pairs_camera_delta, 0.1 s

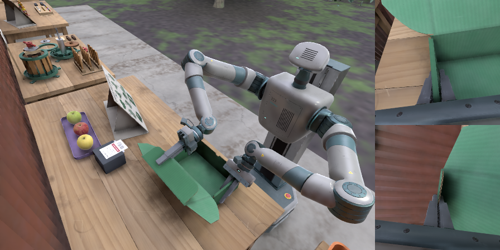R -107 146 834, -75 57 -33, 14 63 76, 2. L 141 318 923, -55 82 16, -64 -53 55, 13. Base. Camera 868, 5 -75 -66

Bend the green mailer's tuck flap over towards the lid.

R: position x=+11 y=-24 z=-7 rotation rx=+6.4 ry=+5.3 rz=-5.6 grip=-2 | L: position x=-4 y=+15 z=+6 rotation rx=-3.0 ry=-2.2 rz=+1.5 grip=-1 | base forward=+0 left=+0 turn_left=+0.0
